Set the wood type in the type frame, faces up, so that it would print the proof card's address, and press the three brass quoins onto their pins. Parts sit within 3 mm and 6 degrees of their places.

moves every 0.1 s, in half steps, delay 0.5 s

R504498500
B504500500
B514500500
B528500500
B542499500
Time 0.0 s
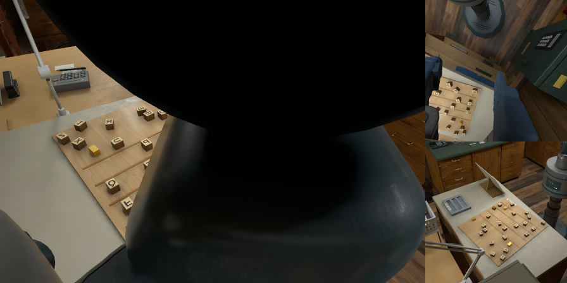C541 R502563263500600500431500428090e577439255

B553499499
R500498504 B562499499
B566499499
B566499500
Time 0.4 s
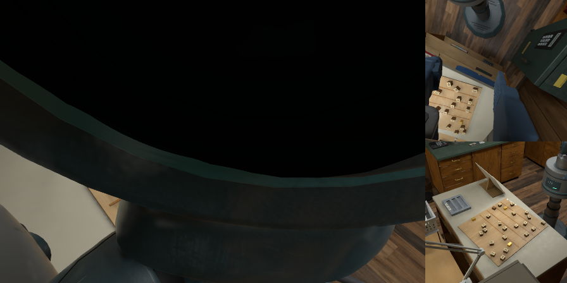C541 R499563266500600501431501428090e573439259

B563499500
B557499500
B547499499
B534500499
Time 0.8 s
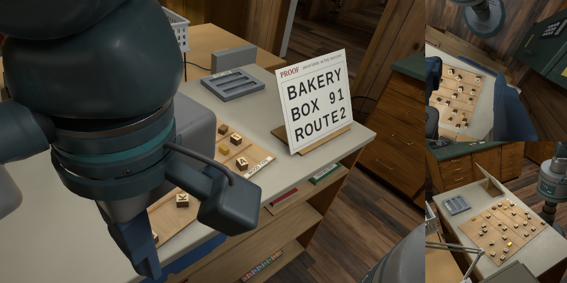C541 R481563283500600500431501428090e557439276

B519500500
hold
hold
hold
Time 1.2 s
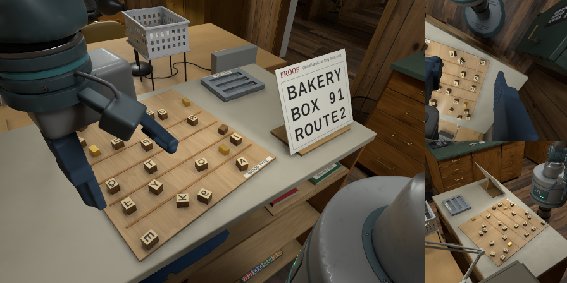C541 R465563300501600500431501428090e541439292

hold
hold
hold
hold
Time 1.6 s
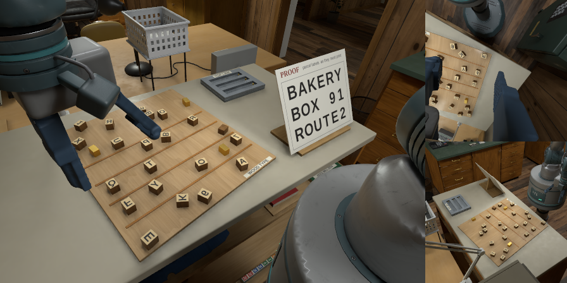C541 R462562303500600500431501428090e538439295

R504498500
R502508500e498512500
R502524500e498528500
R504542500e496542500
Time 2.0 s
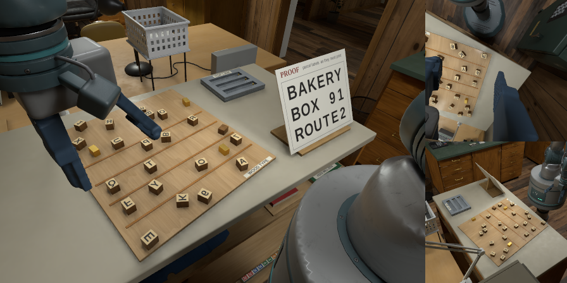C541 R462563303501600500431501428090e537439296

R504548500e494546500
R504548500e494546502
R502540500e498544500
R502524500e504538500
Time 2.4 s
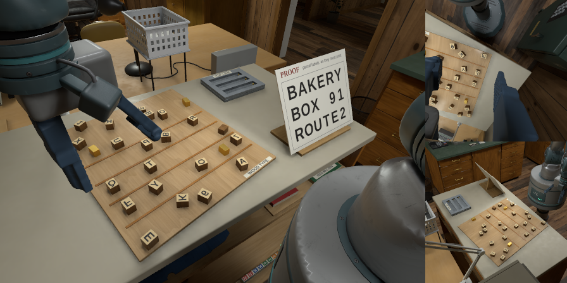C541 R462565303501600500431501428090e537442296

hold
R504498500
hold
hold
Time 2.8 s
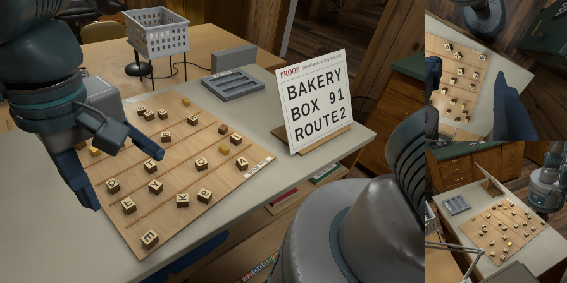C541 R462575303501600500431501428090e536451296

hold
R510504516508508494460
R520510534516516486460
R531514554528524476460
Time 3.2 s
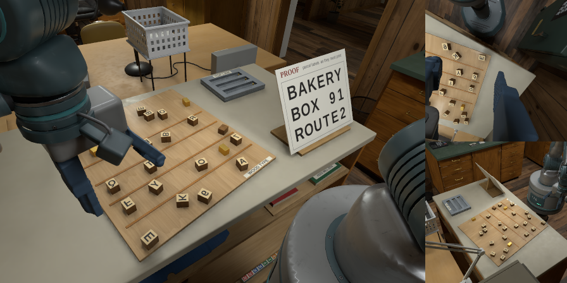C541 R462576303500600500431501428090e537453296

R537512568536532472460
R539510570540532474470
R535508564538528478500
R529508548532522484500
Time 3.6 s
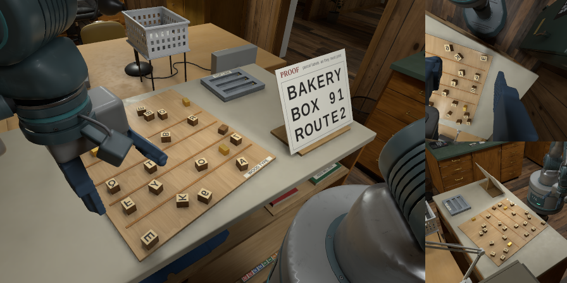C541 R464578306505600505427507432086e535454296

R520510534524516488500
R512508518514508494500
R508502508
hold
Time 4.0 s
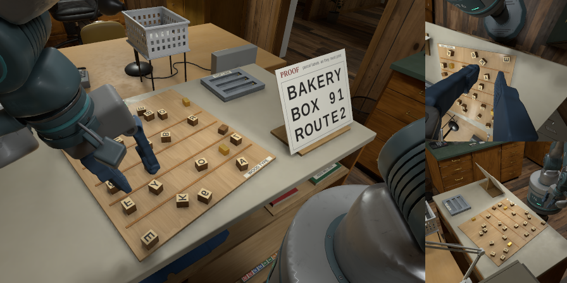C541 R470580319525593526419535453034e527457296

hold
hold
hold
hold
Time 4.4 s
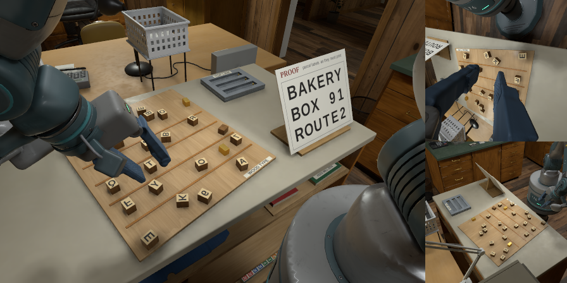C541 R473582324532588533418544464034e522459296

R504496500
hold
hold
R504498500
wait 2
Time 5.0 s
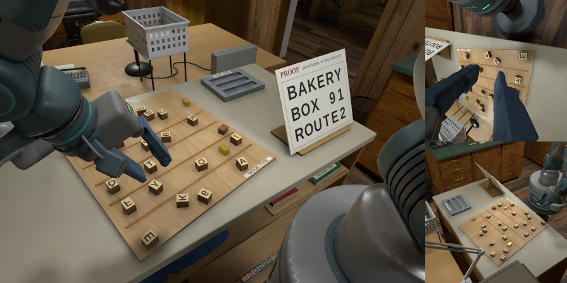C541 R473582324532588534418544464034e522459296

R500518510502508508500
R498540522506520516500
R494558544508536530500
R487562558510548542500
R485554566509556548500
R485544566507558548500
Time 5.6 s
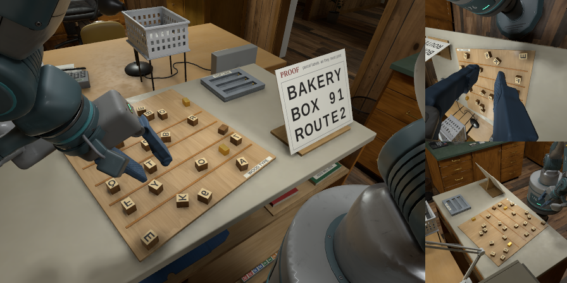C541 R473582324532589534417544464034e522459297

R485538568505558550500
R485540568501556548500
R487550560500550542500
R487560550498542534500
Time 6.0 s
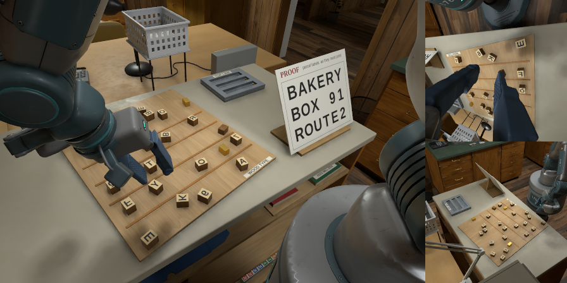C541 R471594333521593532404525491034e519461302

R492558532498528524500
R498544518498516514500
R502522506500506508500
R502506500
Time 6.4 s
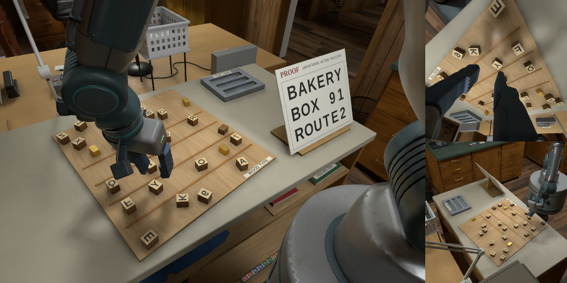C541 R468603347502596529405493530034e518463311

hold
hold
hold
R502510500500502500500
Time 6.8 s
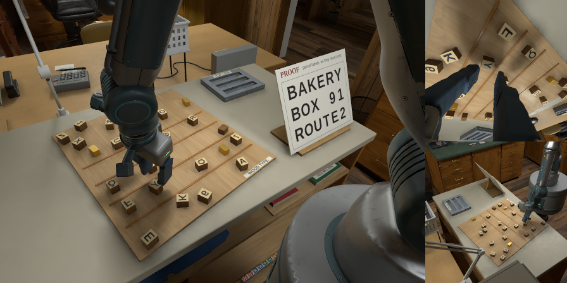C541 R466614353494596528414481547034e512468316

R502524500
R502530500
R504524498
R506516498
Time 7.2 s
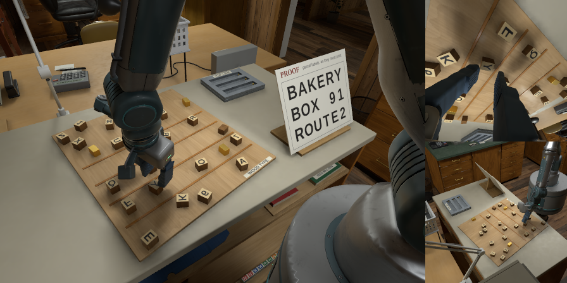C541 R466614353493596528414480547034e512468316

R506512498
hold
hold
hold
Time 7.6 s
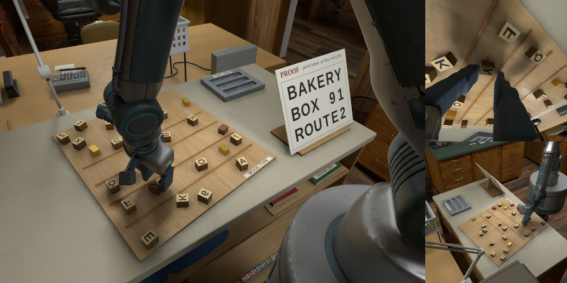C541 R466620353493596528414480548034e509471318

R504498498502500500485
hold
R502498500500500500500
hold
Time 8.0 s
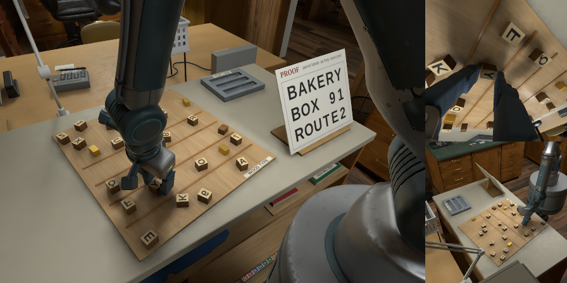C541 R466622353493596528414480548034e507472318

hold
R504498498
R504494498
R504472498
R504452506500502500500
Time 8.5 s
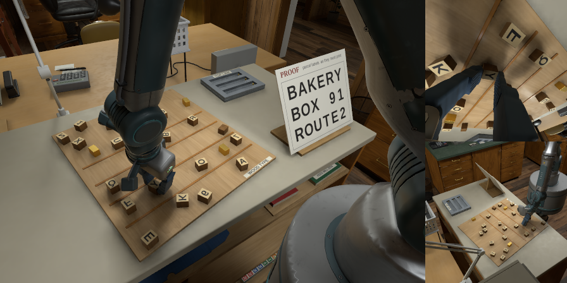C541 R466621353493596529414480548027e507472318

R512450532500506502500
R519464566500512502500
R529476600498516502500
R533480618498520502500
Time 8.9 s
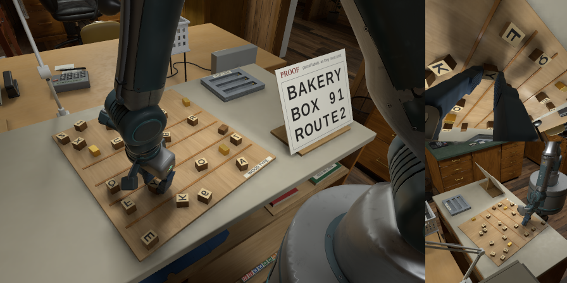C541 R467621353493596528414480548027e509471318

R537484626500520502500
R537486626502518502500
R535488626502516502500
R535490626502516502500
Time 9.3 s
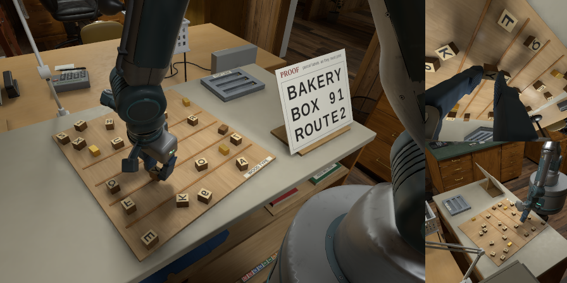C541 R469613361494596528417479552027e516468322

R535492626502514500500
R535492628502514500500
R535494626502512500500
R535496626502512500500
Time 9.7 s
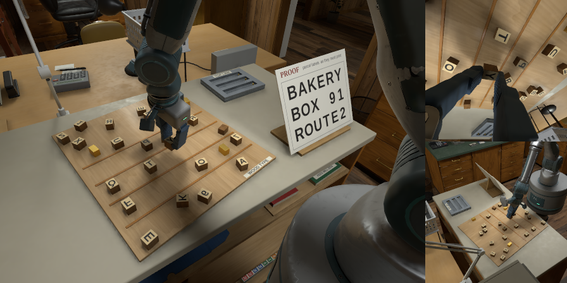C541 R476610386496596528425479563027e521470334

R535496626504510498500
R533496628504510498500
R533496626504508498500
R533498626502506498500
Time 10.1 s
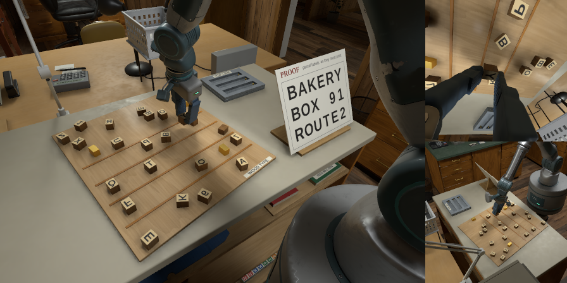C541 R483609412498596527432479570027e525475347

R535498626502506498500
R533500626502506498500
R533500626504506498500
R533502624
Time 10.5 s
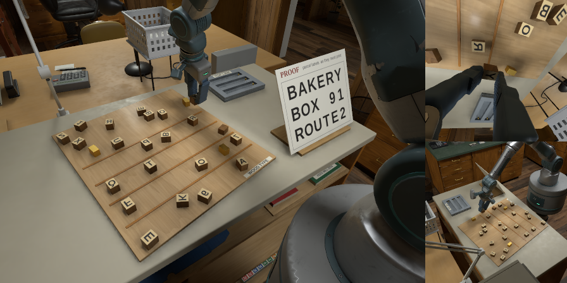C541 R490609438501596528437479575027e528485360

R529504614504502498500
R525506598504502498500
R515514566
R510518536
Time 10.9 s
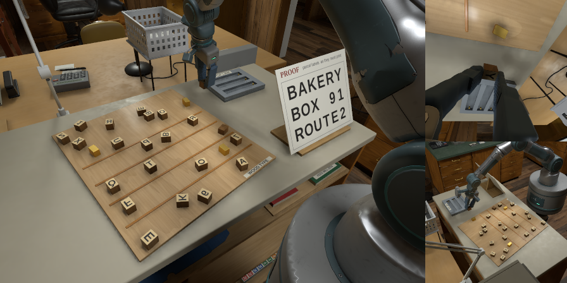C541 R497609464503596527440480578027e530500373

R504514512
hold
hold
hold
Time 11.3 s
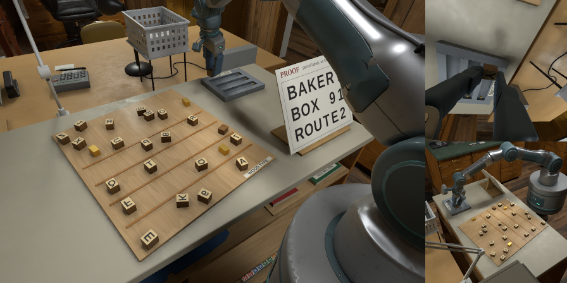C541 R503611486505596528442480579027e533520383

hold
hold
hold
R498496494
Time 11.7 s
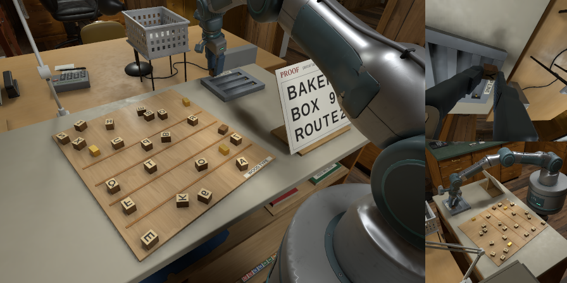C541 R504614489505596529442479578026e533523384

hold
R498494494
hold
hold
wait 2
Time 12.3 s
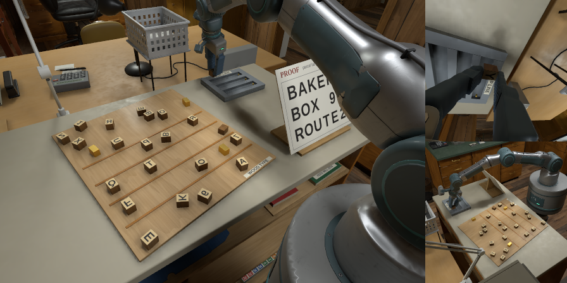C541 R503614489505596529442479578026e532523384

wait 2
R504506492500502504500
R508514490498502508500
R510516490
R504512494
R500512494
R498516496
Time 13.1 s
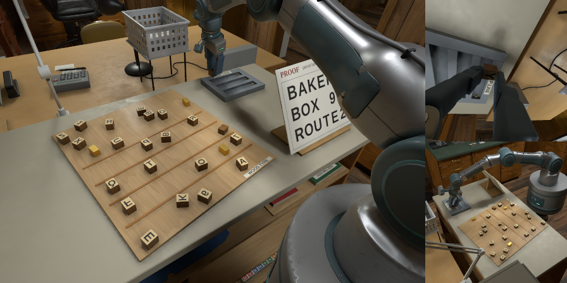C541 R503614489505596529442479578026e533522384

R500516496
R498516496
R496510494
R494502494
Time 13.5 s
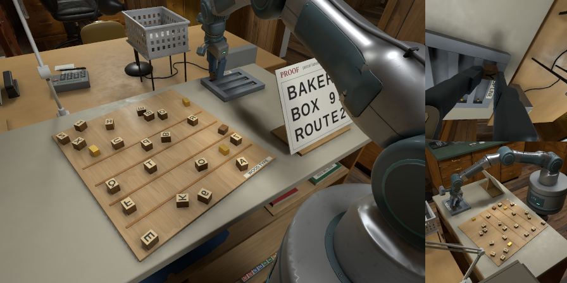C541 R505617488502596528443478579026e534522385

R496496494
hold
hold
R498496494500500500510
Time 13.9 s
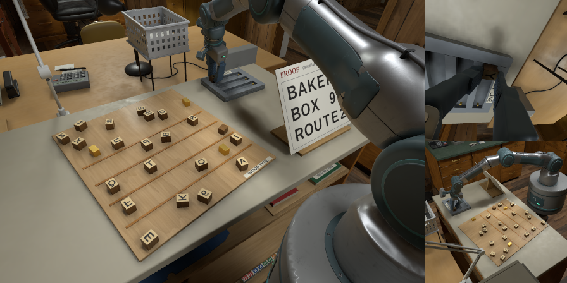C541 R504621488502596528443478579026e533524385

R498496494500500500507
hold
hold
hold
hold
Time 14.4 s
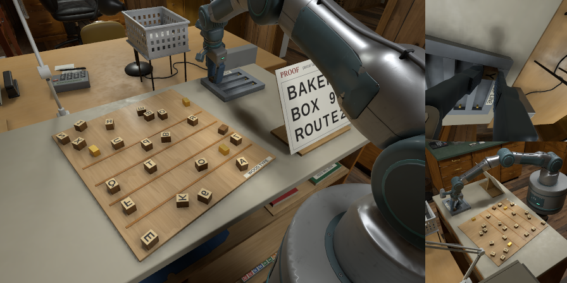C541 R504621488502596528443478579026e533524385

R502486498
R502464498
R486452486500492500500
R458458462498476498500
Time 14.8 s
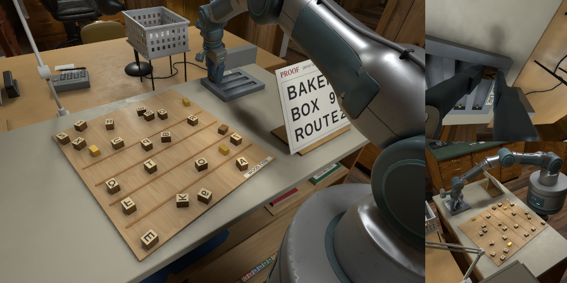C541 R503621487502596528443478579036e533524385

R429470439496460494500
R409480423494448492500
R397486413494442492500
R395488409494438494500
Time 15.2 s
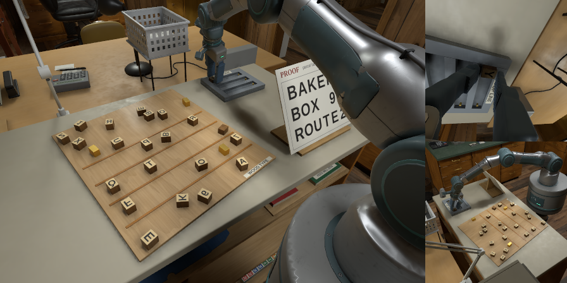C541 R503617487502596528443478579034e533521384

R395488411494438494500
R397492411496438494500
R395496411496438496500
R395496411498438496500
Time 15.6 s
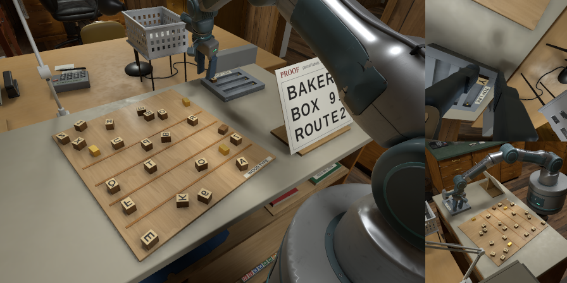C541 R488612475498597525421483559034e526512377

R395494413498438498500
R395496411500438498500
R397500411500438500500
R397500411500436500500
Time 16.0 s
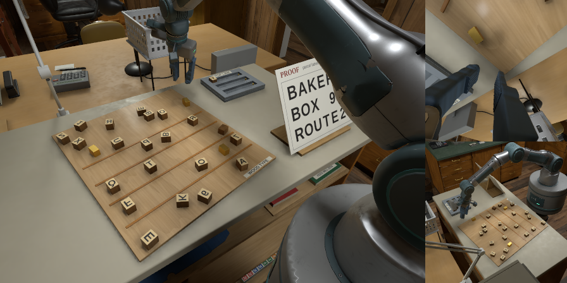C541 R467611458493598521403489521034e517507370

R397502413502436500500
R395502413502438500500
R395504411504438502500
R397506411504438504500
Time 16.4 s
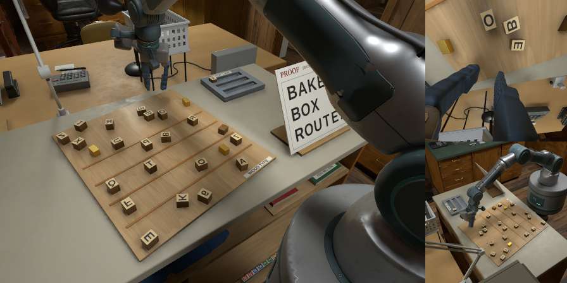C541 R445611441488598516403492477034e508506362

R403508417504442504500
R413510427504448504500
R429512439504458504500
R447510453504468504500
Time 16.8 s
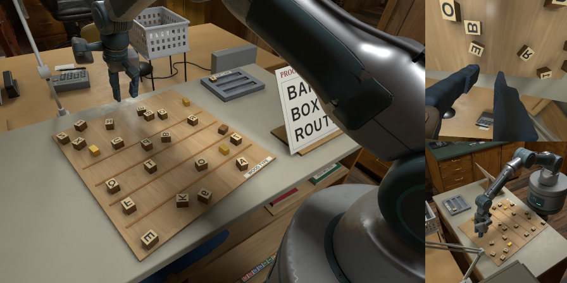C541 R424612424483598511422493438034e498510355

R468504472502480504500
R488502486
hold
R504496500
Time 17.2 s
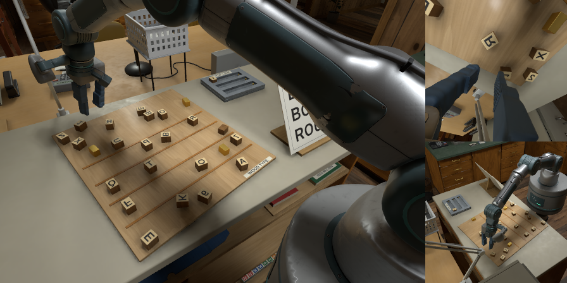C541 R404614408478597506452495412034e490517349

hold
hold
hold
hold
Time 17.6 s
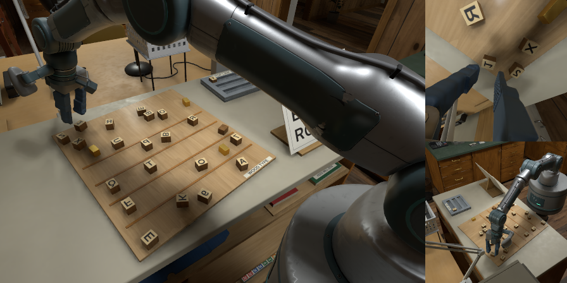C541 R398616403476597504464495407034e488520348

hold
R506498502
hold
hold
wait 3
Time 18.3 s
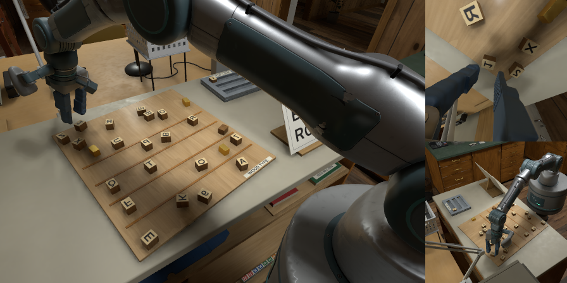C541 R398616403476597504463495407034e488519348

R504496500
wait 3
R506510500
R508524500
R510530502
R506524502
R504516502
R504510500
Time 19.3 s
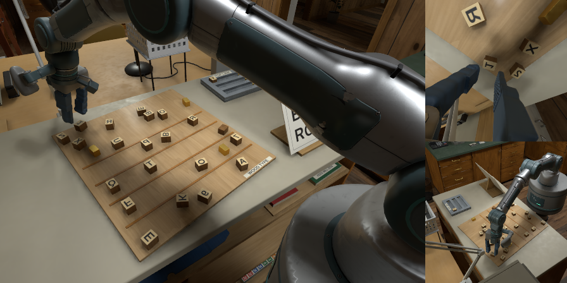C541 R399616403476597504463495407034e488520348

R504504500
hold
hold
hold
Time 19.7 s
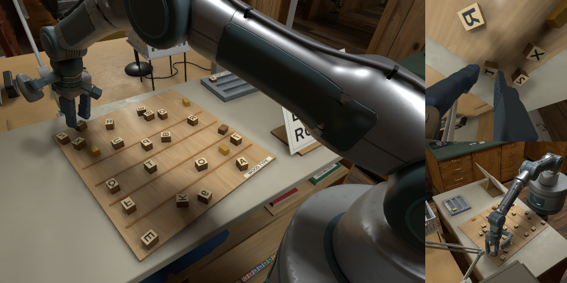C541 R400622404476597504463495407034e488522349

hold
R502496500500500500485
hold
hold
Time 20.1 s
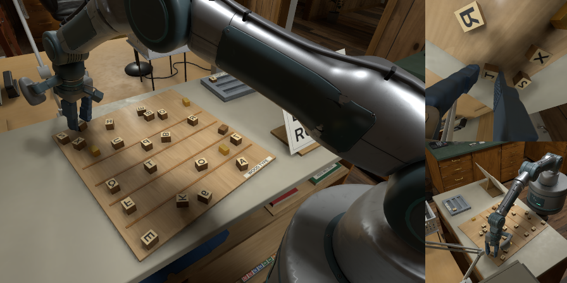C541 R400623404476597504463495407034e488523349

hold
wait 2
R504484498
R504460498500500500490
R520446508498508500500
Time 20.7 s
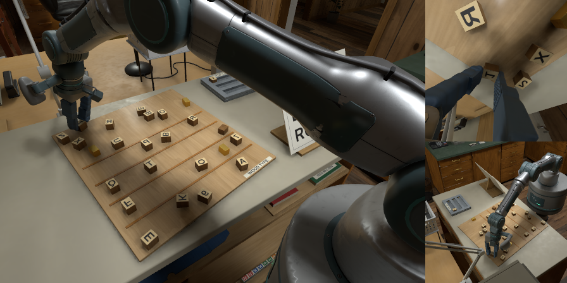C541 R400623404476597504463495407026e488523349

R548452529496524496500
R579468551494540494500
R601476567492552492500
R613482573492560492500
R619486577492564490500
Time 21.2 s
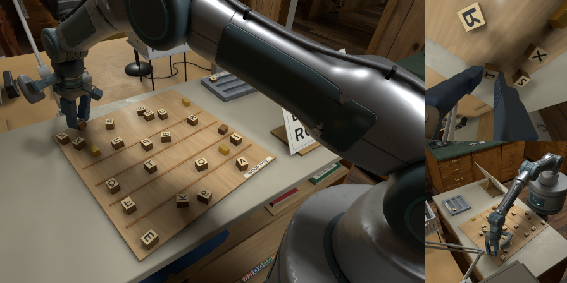C541 R400619404476597504463495407026e489519349

R617490575494564490500
R617492577496564492500
R617494575498564492500
R617494575500564492500
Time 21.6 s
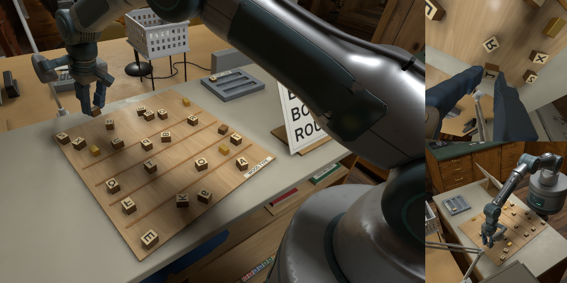C541 R416613415481598506437493422026e497510354

R617494575500564492500
R615496575502566494500
R615496577504566494500
R615498575506564494500
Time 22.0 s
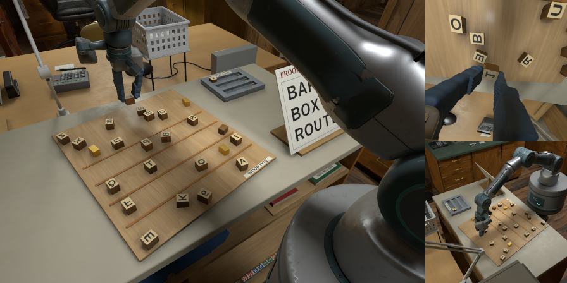C541 R439611430489599509409494458026e506506361

R615500575506564494500
R615500573508564496500
R615500575510564496500
R615500573512564496500
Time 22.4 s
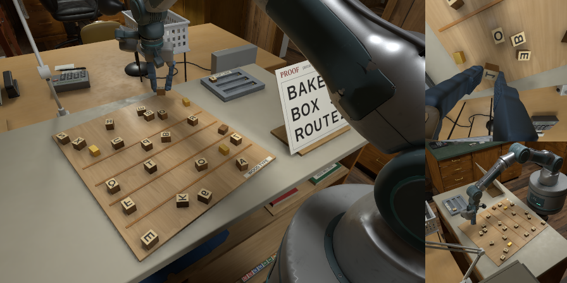C541 R463611446498599511400498503026e515506368

R609504571512560496500
R597506563512554496500
R575510549510542496500
R548518531508526498500
